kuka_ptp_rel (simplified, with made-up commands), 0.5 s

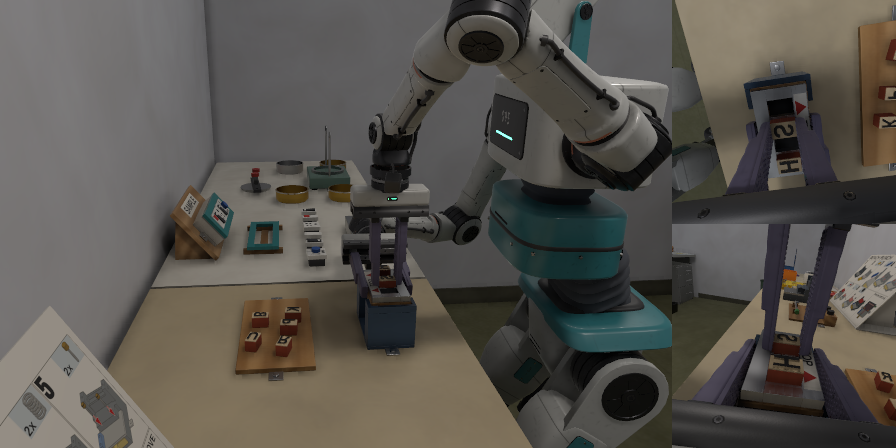R joints 14 13 -31 99 -88 66 -70, 364 107 88, -10 98 -17, 99 10 1, 70. L joints 128 22 -131 119 -66 55 172, 364 108 111, 0 1 -100, 99 10 0, 29. Torso joints 321. Base. Camera 456 997 505, 0 -95 -31, -100 0 0

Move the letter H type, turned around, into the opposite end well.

R: PTP_REL {A1 -0.11, A2 0.04, A3 0.00, A4 0.11, A5 -0.03, A6 -0.04, A7 -0.08}
R: GRIP(50.0)
L: PTP_REL {A1 0.62, A2 0.15, A3 0.62, A4 0.01, A5 0.75, A6 0.70, A7 -0.19}
L: GRIP(43.8)
